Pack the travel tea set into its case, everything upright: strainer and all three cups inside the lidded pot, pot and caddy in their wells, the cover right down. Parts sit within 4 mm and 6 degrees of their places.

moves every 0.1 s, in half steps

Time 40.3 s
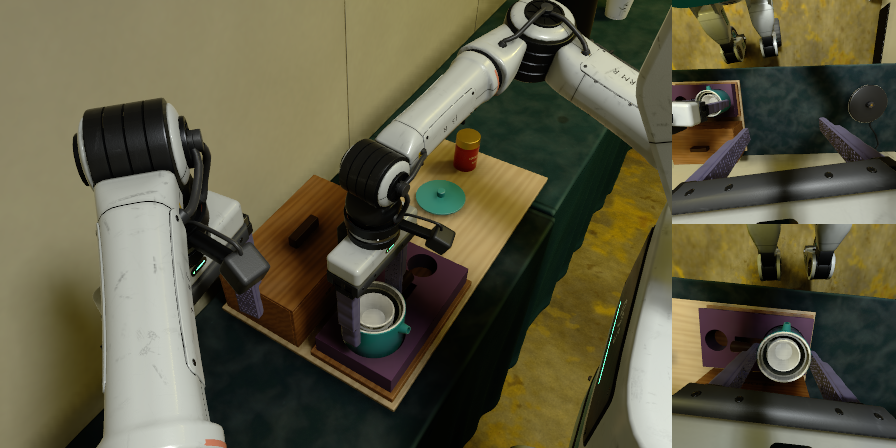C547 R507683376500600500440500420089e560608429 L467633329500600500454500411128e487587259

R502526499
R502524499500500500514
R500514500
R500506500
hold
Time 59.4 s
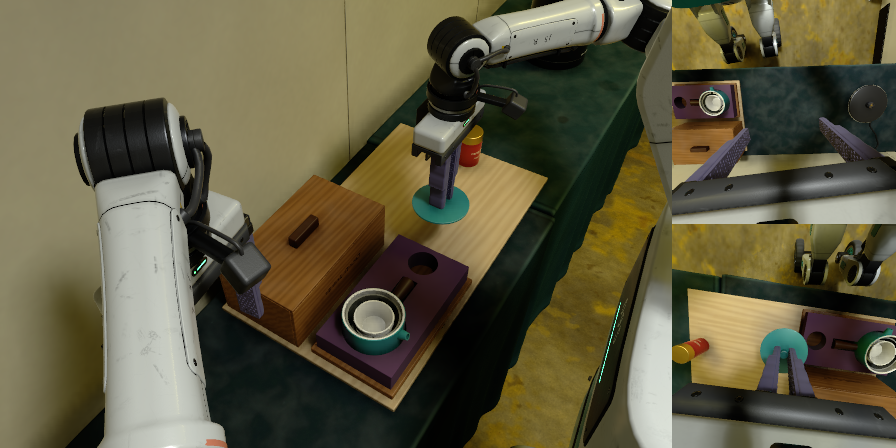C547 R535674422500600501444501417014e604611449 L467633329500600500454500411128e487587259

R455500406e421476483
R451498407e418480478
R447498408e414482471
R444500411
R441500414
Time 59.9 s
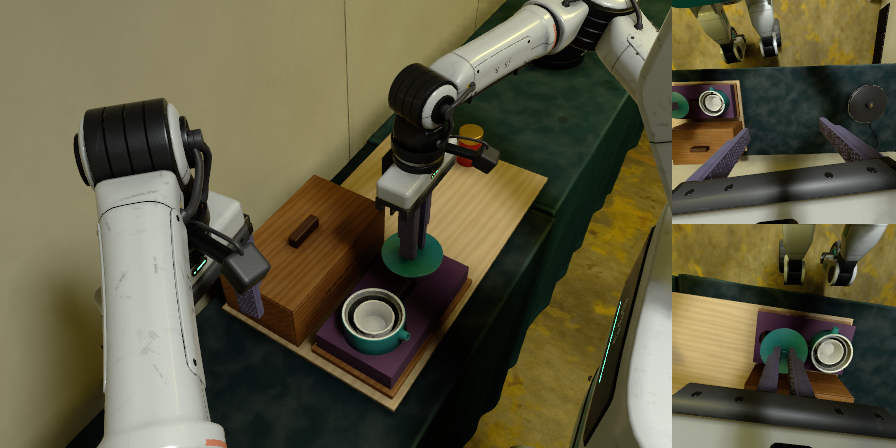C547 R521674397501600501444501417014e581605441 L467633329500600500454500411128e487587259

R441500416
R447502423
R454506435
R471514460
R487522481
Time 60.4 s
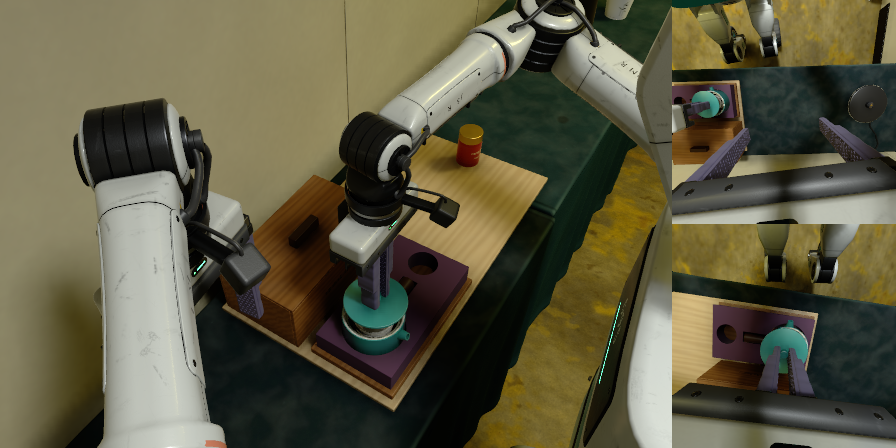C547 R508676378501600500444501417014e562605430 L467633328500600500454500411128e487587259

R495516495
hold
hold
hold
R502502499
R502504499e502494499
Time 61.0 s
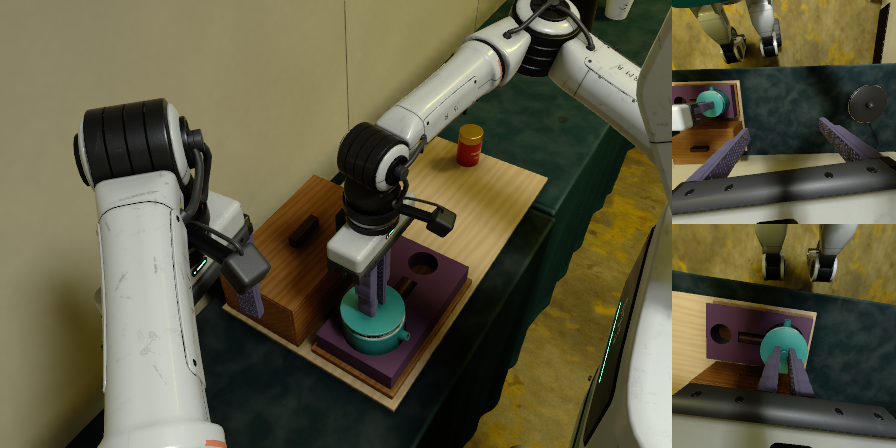C547 R507678377500600500444500417014e561606429 L467633329500600500454500411128e487587259

R502510499
R500512500500500500519
R501510502
R500506500
hold
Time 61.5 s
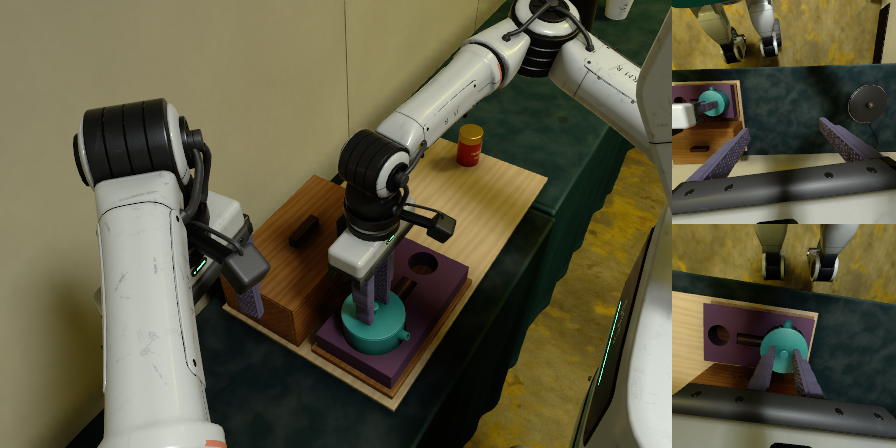C547 R508681377500600500444500417033e561606429 L467633329500600500454500411128e487587259

hold
hold
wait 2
R500484500
R501468502
R503450505
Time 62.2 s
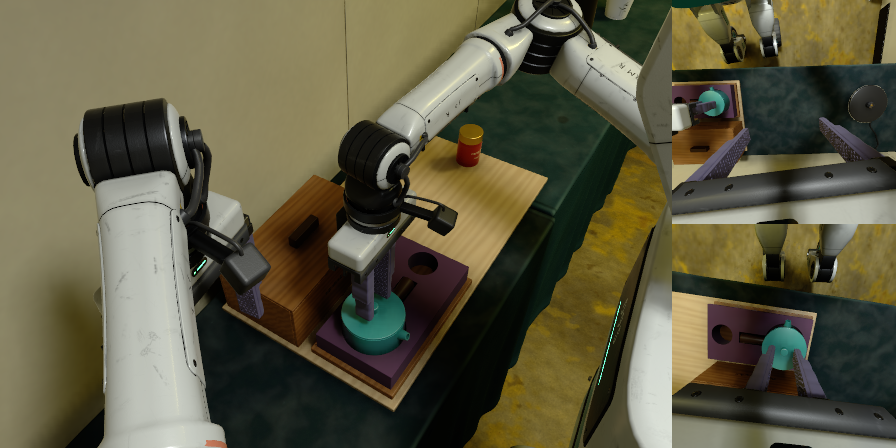C547 R508676378500600500444500417033e562605429 L467633329500600500454500411128e487587259

R505442513500500500530
R518460537500502500500
R531484562500504500500
R539498581500506500500
R542504590500506500500e574508545
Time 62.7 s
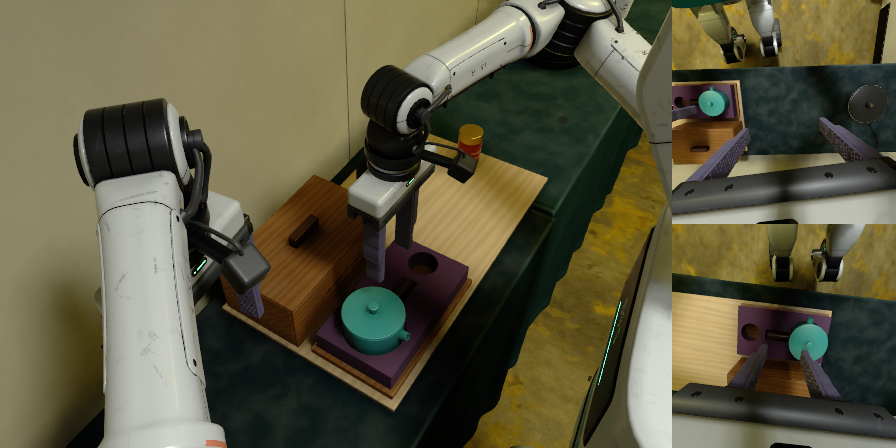C547 R515669393499600500441500419063e573603437 L467633329500600500454500411128e487587259

R543506594499508498500e579506542
R545506594499508498500e575516536
R545506594502508499500e576518532
R545506594502508499500
R545504594502506499500
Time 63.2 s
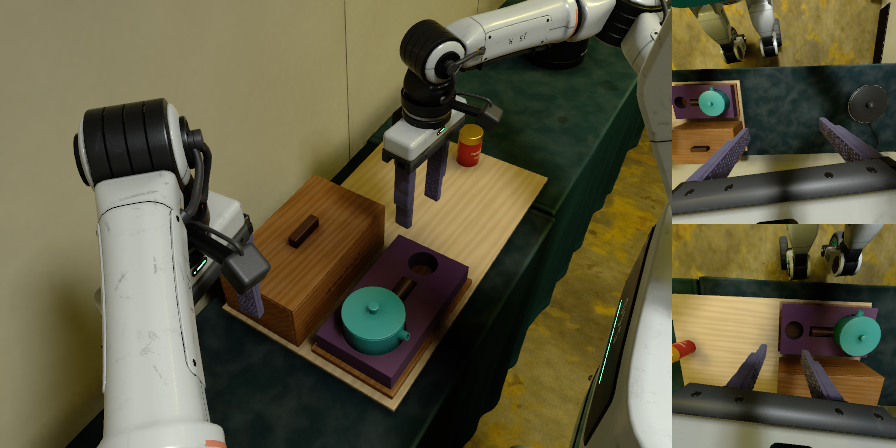C547 R527671418499600500435499424063e595607446 L467633329500600500454500411128e487587259

R545506594501506498500
R543506594499508498500
R543506596500508500500
R545506594502508499500
R545506594502508499500e548510500
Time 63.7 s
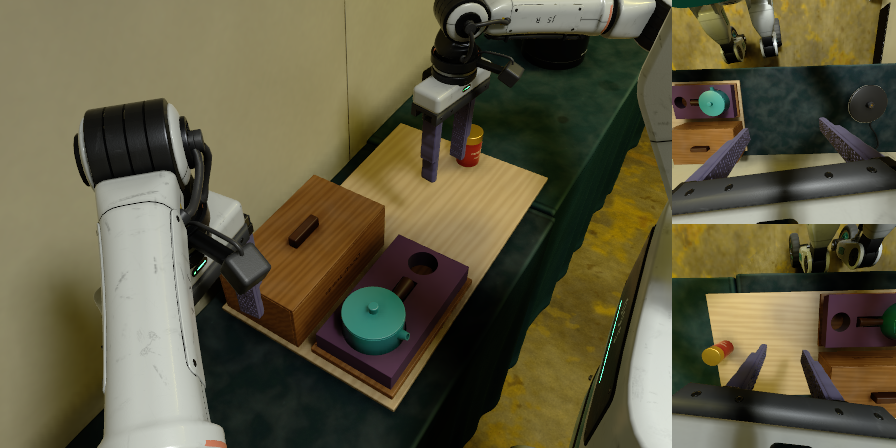C547 R540672444500600499430499429063e613613449 L467633329500600500454500411128e487587259

R543506594502506499500e547508498
R543506594502506499500e541512498
R545506594502508499500e532512498
R545508594502508499500e524508498
R542514590502506499500
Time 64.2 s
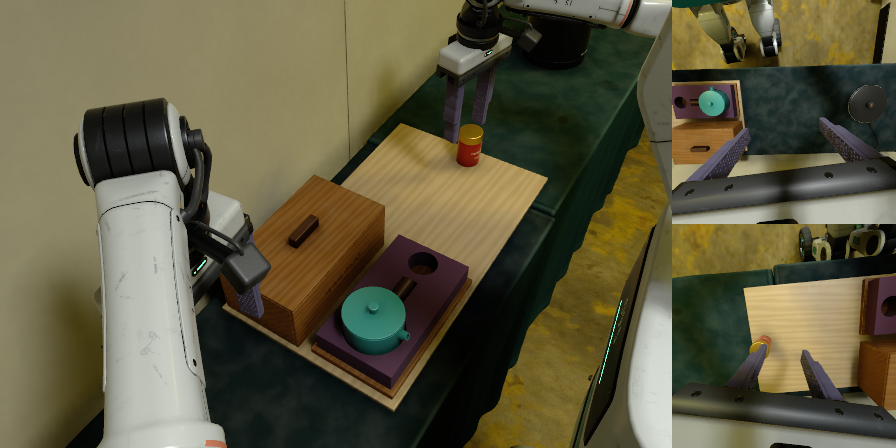C547 R552674470500600500426499433063e623616449 L467633329500600500454500411128e487587259

R538520581502506499500
R527524555
R514524529
R505516511
hold
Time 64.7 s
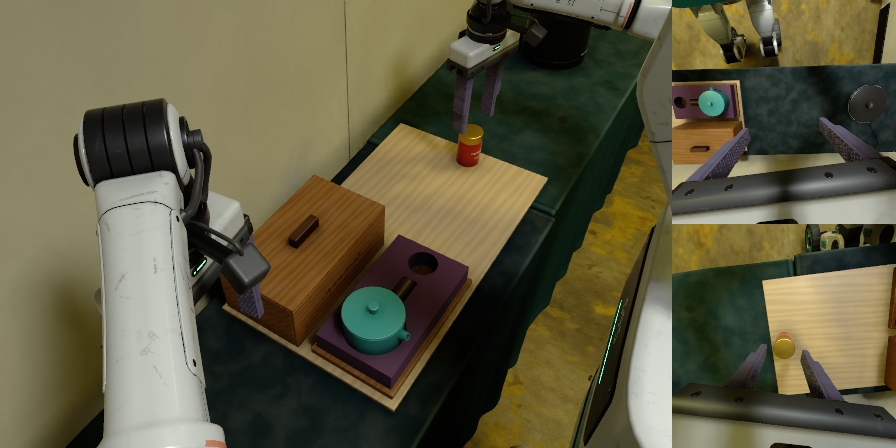C547 R557679480500600500424500435063e625618448 L467633329500600500454500411128e487587259

hold
hold
R499506498
R499514498
R500530500
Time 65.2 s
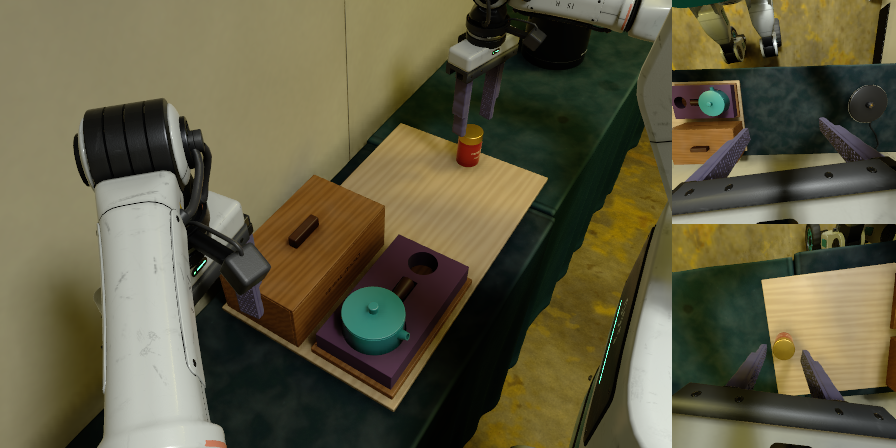C547 R557682480500600500424500435063e625618448 L467633329500600500454500411128e487587259

R500542500
R500546500
R500540500500500500460
R500524500500500500460
R500508500500500500460
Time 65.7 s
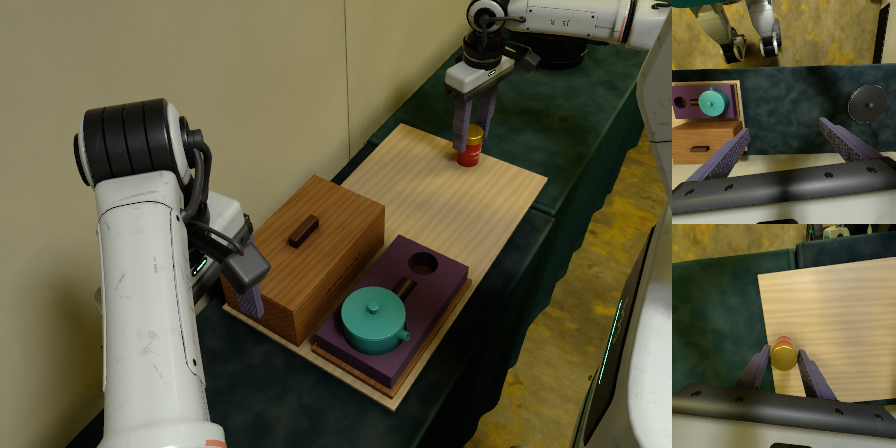C547 R557691480500600500424500435044e625620449 L467633329500600500454500411128e487587259

R500502500500500500460
R500500500500500500490
R500500500500500500490
R500500500500500500490
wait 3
R500484500
R499466498
R494456485
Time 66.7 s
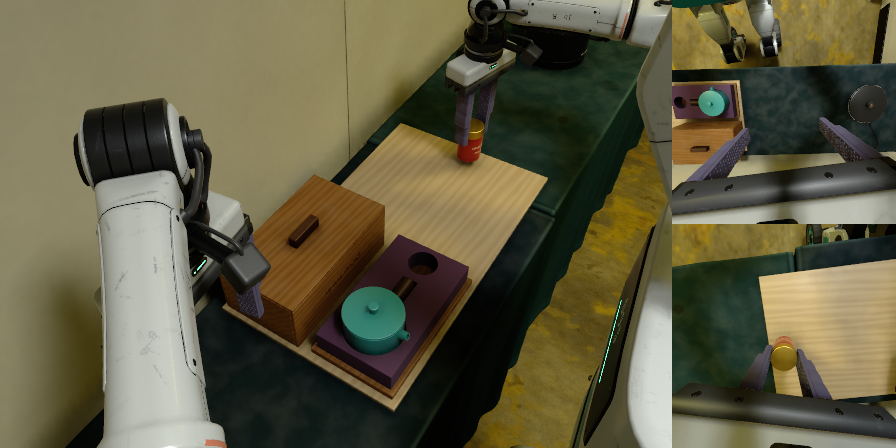C547 R557686480500600500424500435043e625620449 L467633329500600500454500411128e487587259

R485460465
R475472436
R465482412
R461488398e486488502
R460490395e476484502
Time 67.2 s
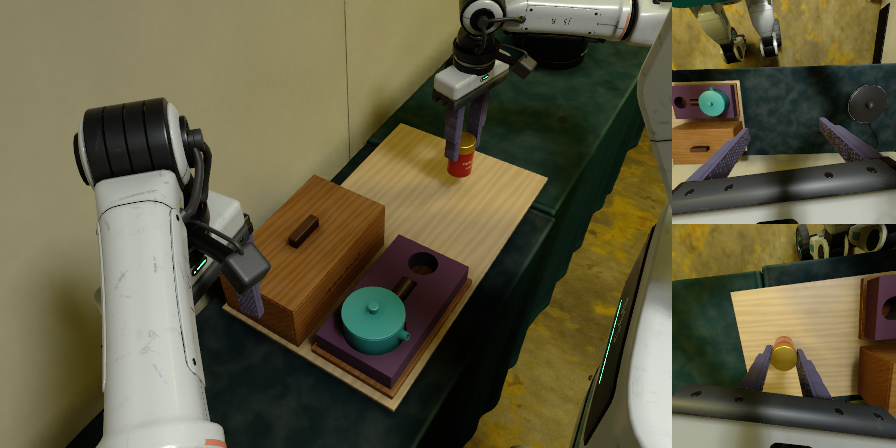C547 R548680458500600501424501435043e623618449 L467633329500600500454500411128e487587259

R460490395e468482502
R460490395
R458488395
R458490395
R460490395
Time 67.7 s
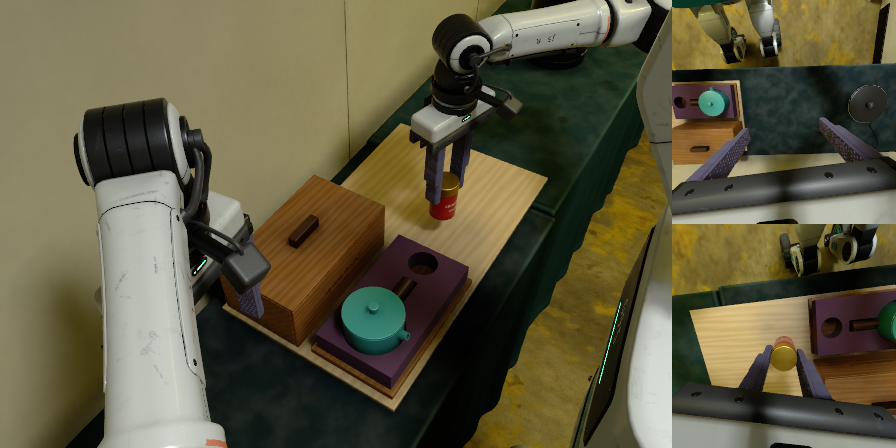C547 R537678430500600501424501435043e611613449 L467633329500600500454500411128e487587259

R461490397
R462490400e431476489
R464492410e434476486
R475502436
R487514466
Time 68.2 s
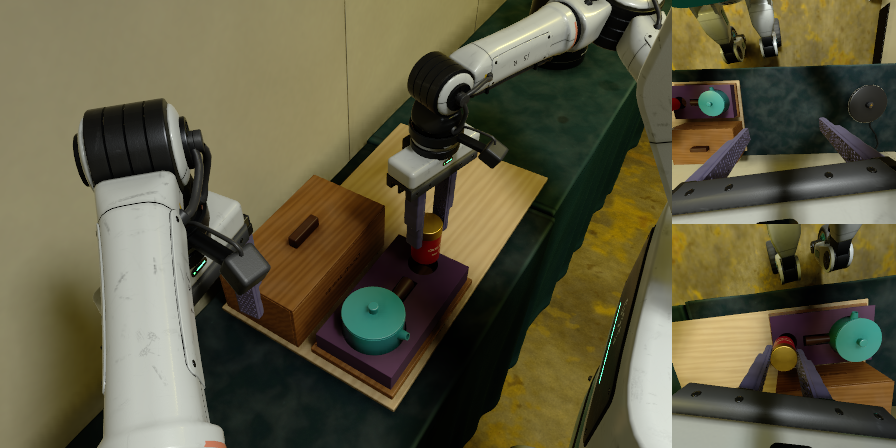C547 R529677407501600501424501435043e593608446 L467633328500600500454500411128e487587259

R495512487
hold
hold
hold
R501504502
R501508502
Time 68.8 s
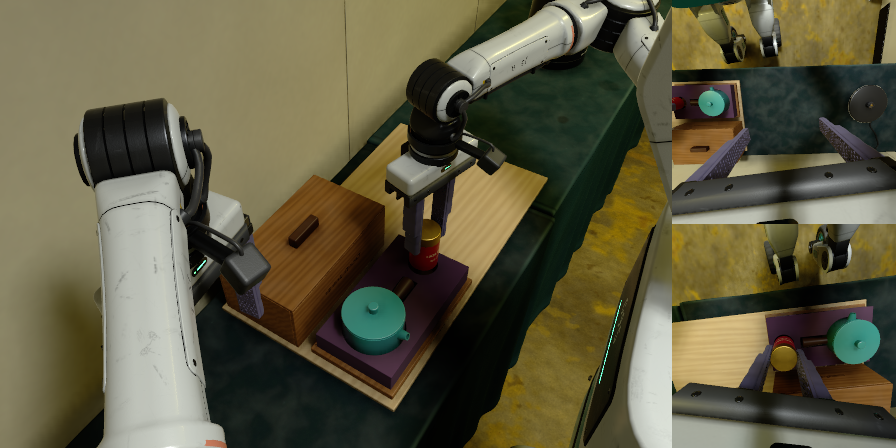C547 R528678407500600500424500435043e592609446 L467633329500600500454500411128e487587259

R500516500
R500524500
R500530500
R500530500
R500526500
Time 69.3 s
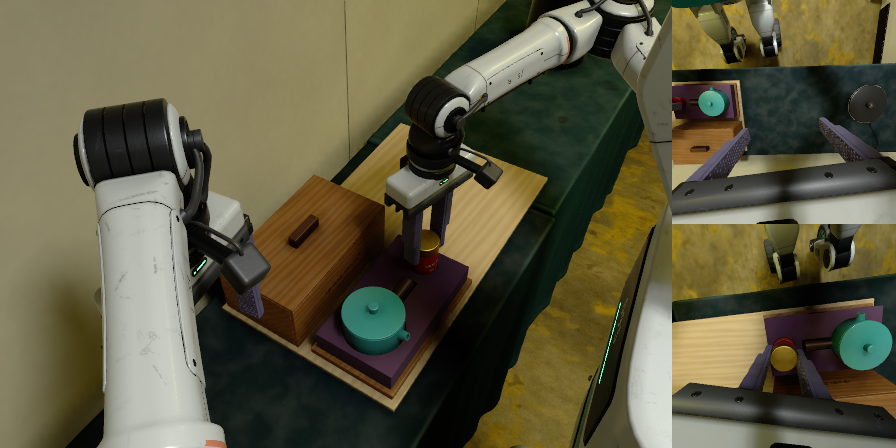C547 R528684407500600500424500435043e591612446 L467633329500600500454500411128e487587259

R500524500500500500517
R500516500
hold
R500502500
hold
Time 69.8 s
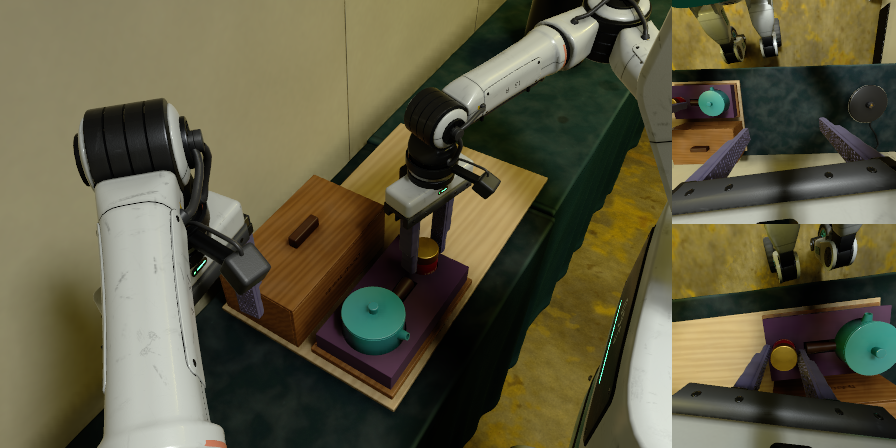C547 R528688407500600500424500435060e591613447 L467633329500600500454500411128e487587259

hold
hold
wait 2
R500482500
R500462500
R498442501
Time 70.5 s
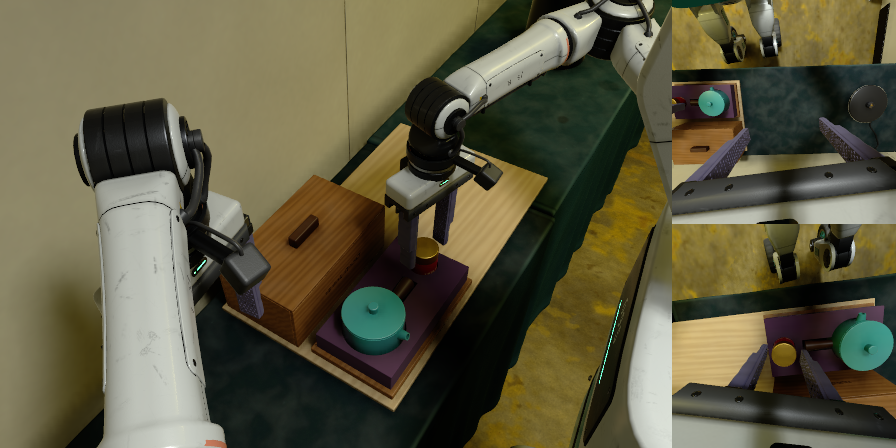C547 R528683407500600500424500435060e591612446 L467633329500600500454500411128e487587259

R490430501500498500500e496468493
R464444503500494500500e474470486
R433466505500490500520e451478480
R409480509500484500500
R396482512500482500500
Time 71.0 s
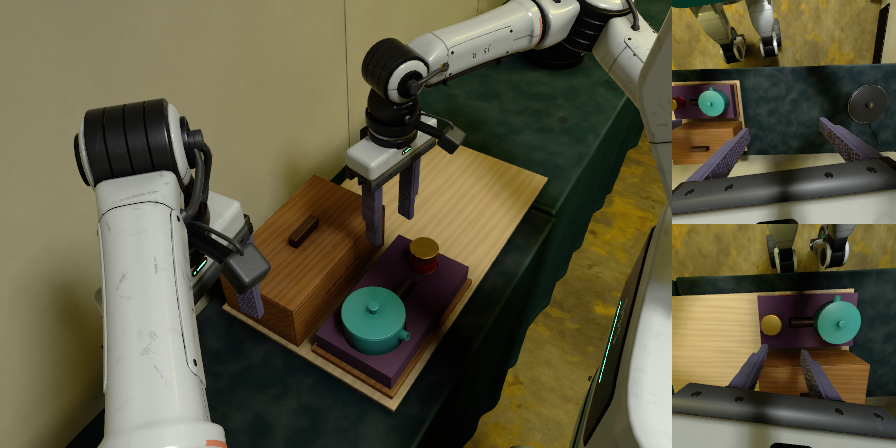C547 R512671408500600500431500428061e582605442 L467633329500600500454500411128e487587259

R391482512500482500500
R391484512501482502500
R395486511501482504500
R405488510501484502500
R434500507502490501500
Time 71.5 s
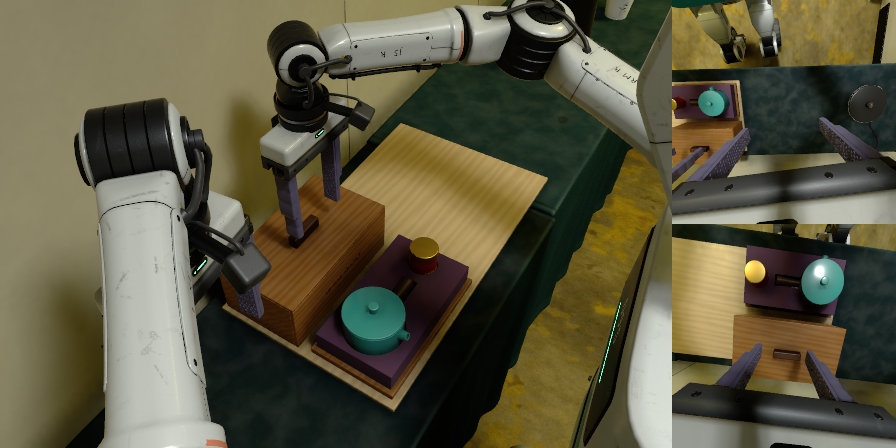C547 R485667411501600499443500418080e559606427 L467633329500600500454500411128e487587259

R464512505
R485512504
hold
R500500500501500502500
R501500502
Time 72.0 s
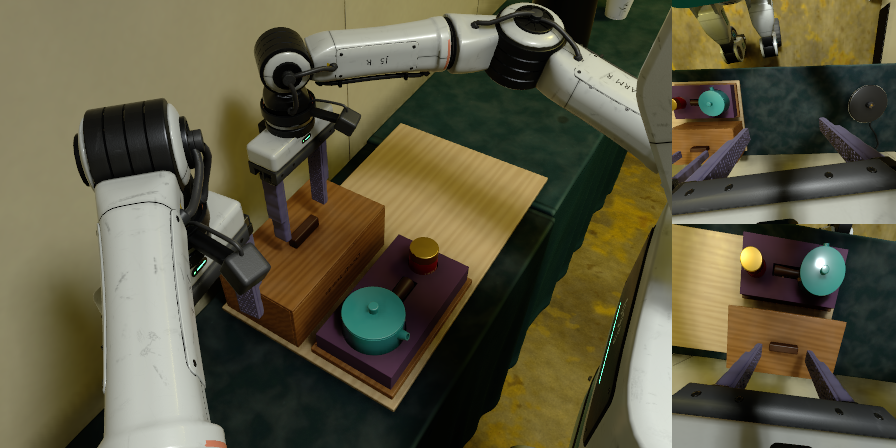C547 R482669411500600500444500417080e556607424 L467633329500600500454500411128e487587259

hold
R500506500
R500514500
R500524500
R500532500
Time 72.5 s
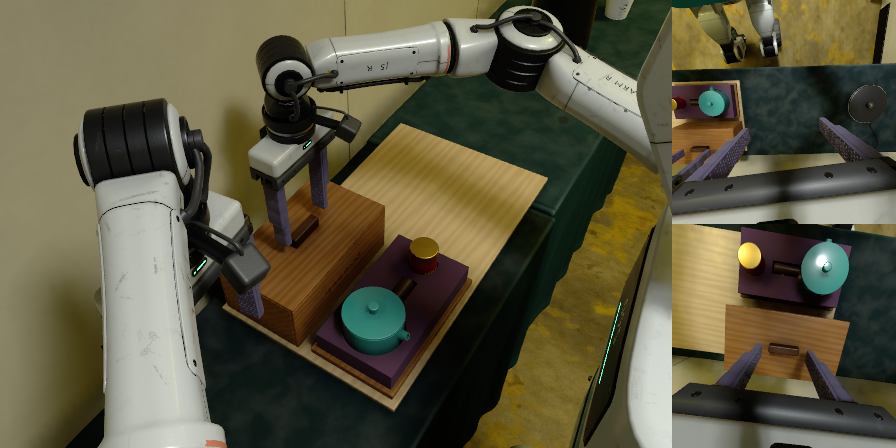C547 R482672411500600500443500418080e556608425 L467633329500600500454500411128e487587259

R500534500
R500528500500498500460
R500516500500500500460
R500506500500500500460
hold
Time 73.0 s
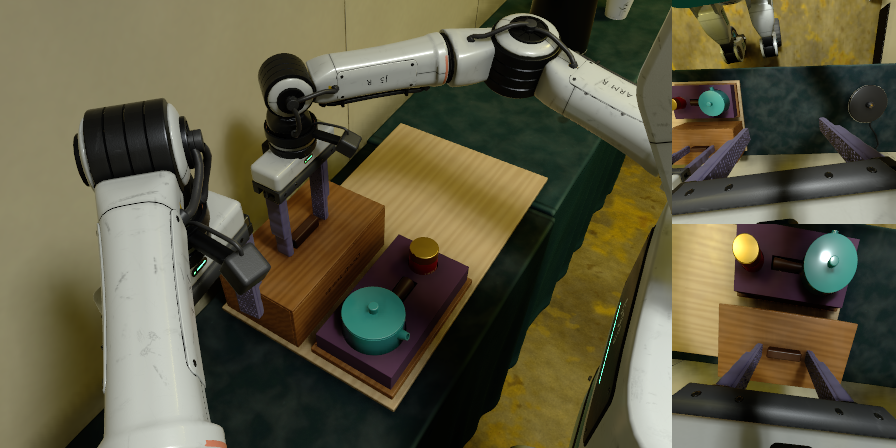C547 R482678412500600500444500417068e556611425 L467633329500600500454500411128e487587259

R500500500500500500460
R500500500500500500460
R500500500500500500490
R500500500500500500490
R500500500500500500490
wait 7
R500490500
R500478500
R499454498
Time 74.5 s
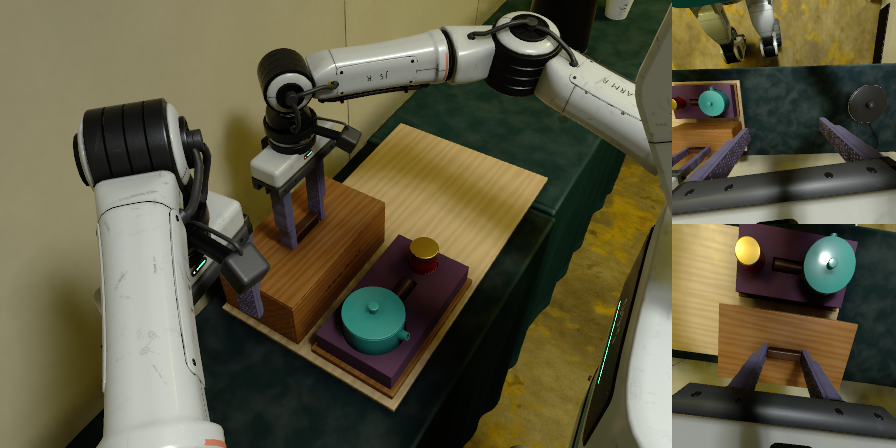C547 R482675412500600500444500417060e556611425 L467633329500600500454500411128e487587259

R503434497
R512416491
R527408483e519452501
R546418470e535452514
R564438461e546464525
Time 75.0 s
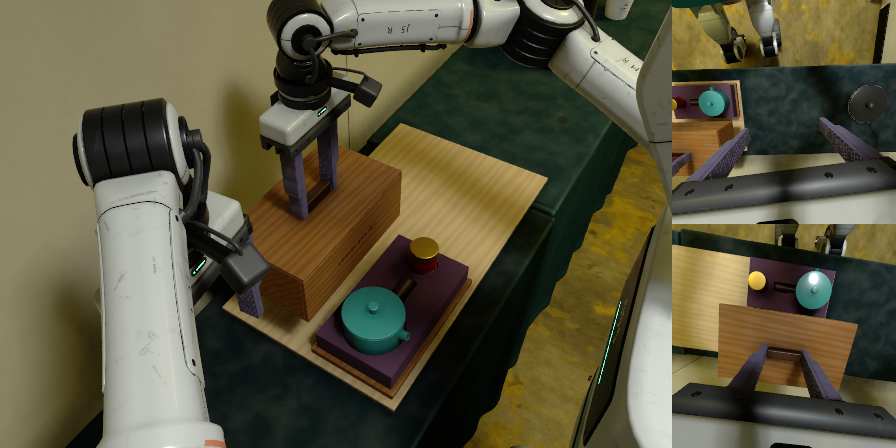C547 R490654406500600501444500417060e560600426 L467633329500600500454500411128e487587259

R577458453e549472529
R583472447
R585484445
R583496447
R568516458498502499500
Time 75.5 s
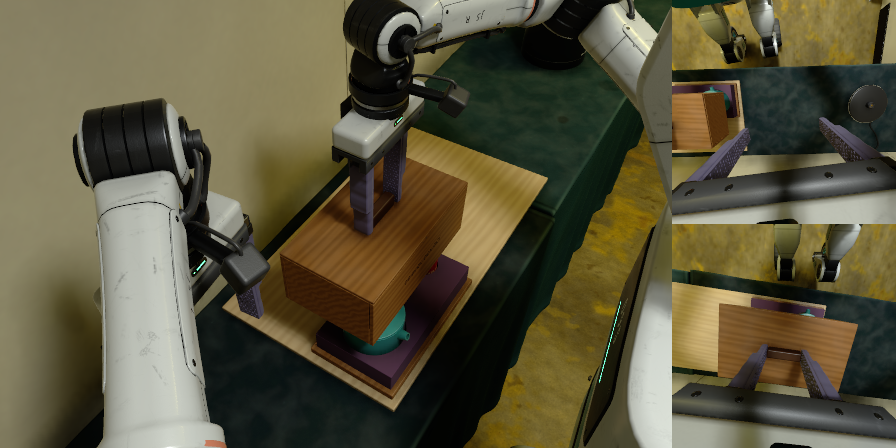C547 R512649393499600501444500417060e572595433 L467633329500600500454500411128e487587259

R548532469
R527534483
R509524494
R501510498
R500502500
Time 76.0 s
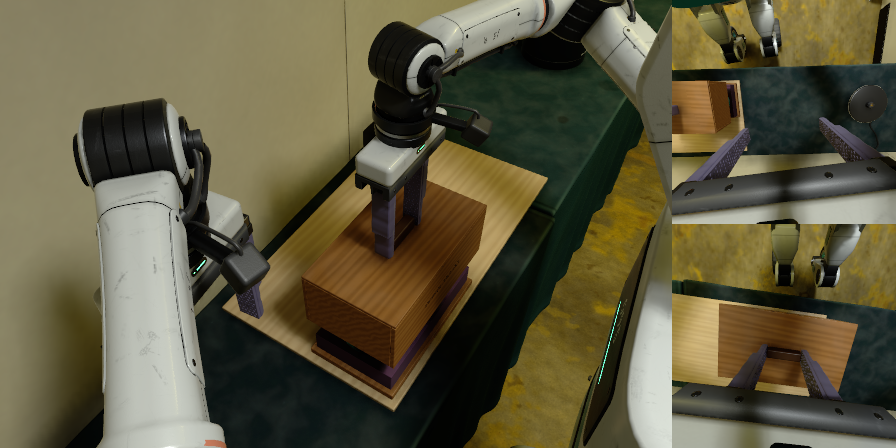C547 R516656390500600500443500418060e575598436 L467633329500600500454500411128e487587259

hold
hold
R500504500
R500514500e502500501
R500526500
R500532500
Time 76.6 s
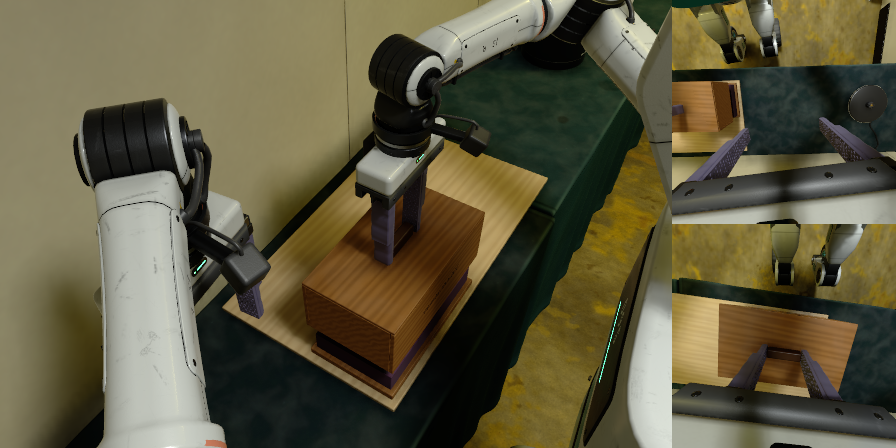C547 R516661390500600500443500418060e575599436 L467633329500600500454500411128e487587259

R500536500
R500536500
R500536500
R502536499
R502532499
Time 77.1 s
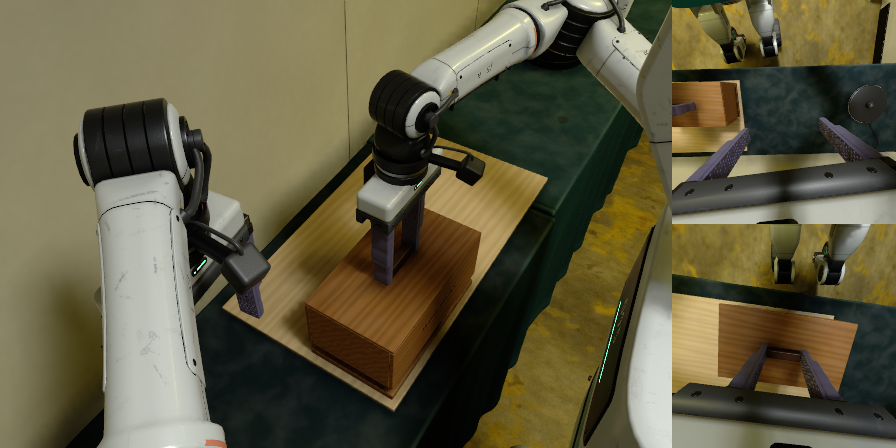C547 R516671390500600500443500418060e574604438 L467633329500600500454500411128e487587259

R500528500500500500520
R500518500
R500506500
hold
hold
hold
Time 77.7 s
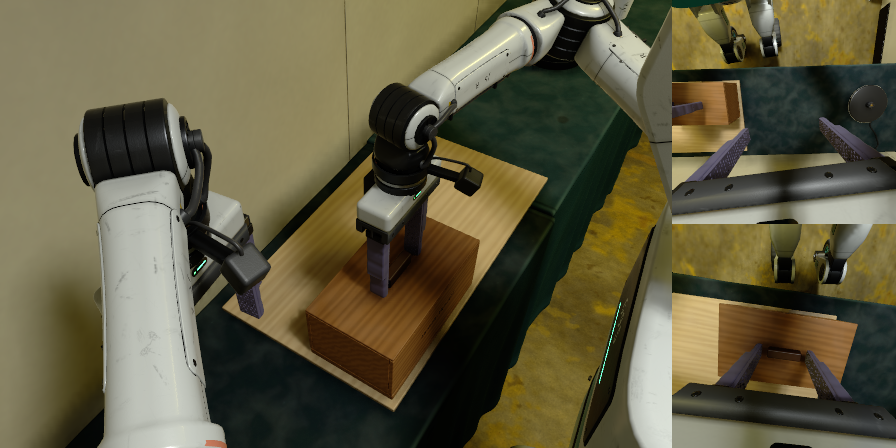C547 R516674390500600500443500418080e574606438 L467633329500600500454500411128e487587259

hold
R500484500
R502462499
R507432496e509464494
R516410492e512452491
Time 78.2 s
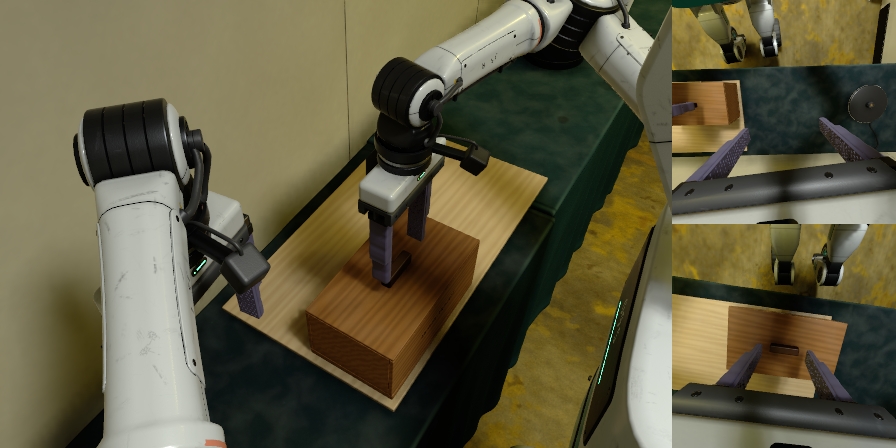C547 R517664389500600500443500418080e575602438 L467633329500600500454500411128e487587259

R534408481e516454492
R549420473e521462494
R544444478
R531466486
R517484494
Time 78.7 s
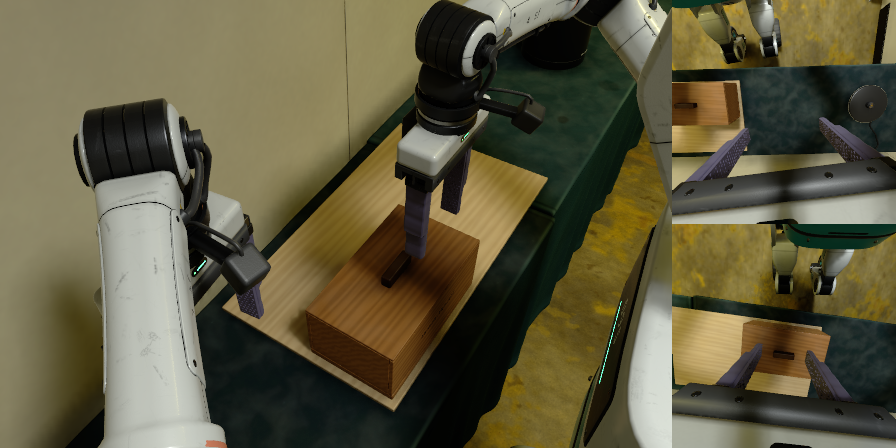C547 R527647384499600500443500418080e580593436 L467633329500600500454500411128e487587259

hold
hold
hold
hold
hold
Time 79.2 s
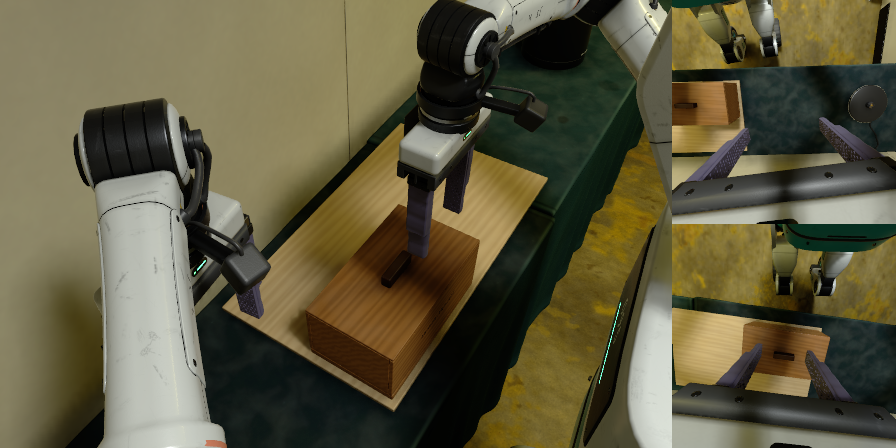C547 R528647384500600500443500418080e580593436 L467633329500600500454500411128e487587259

hold
hold
hold
hold
hold
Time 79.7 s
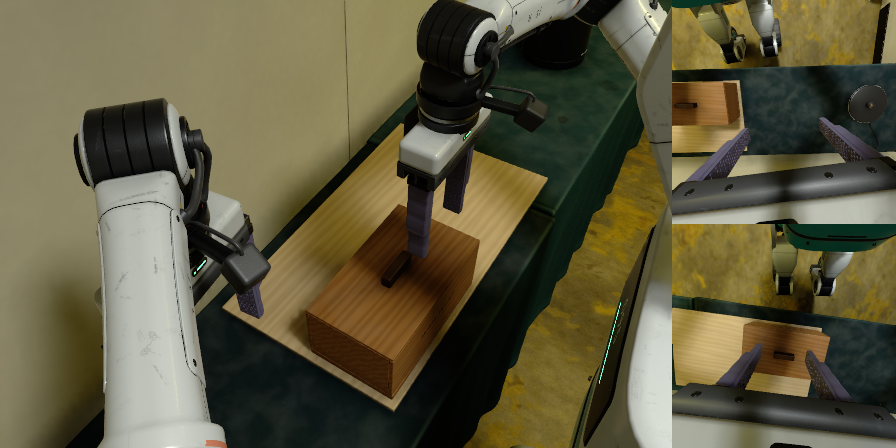C547 R528647384500600500443500418080e580593436 L467633329500600500454500411128e487587259

done
